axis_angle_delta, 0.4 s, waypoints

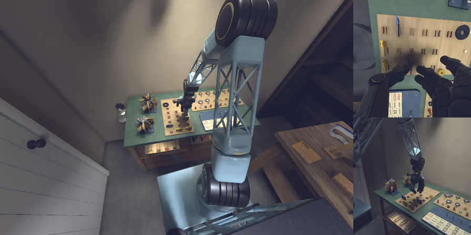R 639 -40 129, 9 12 -99, 99 -10 8, 16, tips 0 -19 176, 30 79 178, 0 21 178, -30 19 178. Camera 13 183 903, 60 -16 -79, -26 -97 0

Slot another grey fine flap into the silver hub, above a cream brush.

position: -0.1 -4.4 -7.1; rotation: -0.71 -0.70 -0.06 0.6; gripper: 1.6; thumb: 0.0 0.0 0.0; index: 0.0 0.0 0.0; middle: 0.0 0.1 0.0; ring: 0.0 0.0 0.0
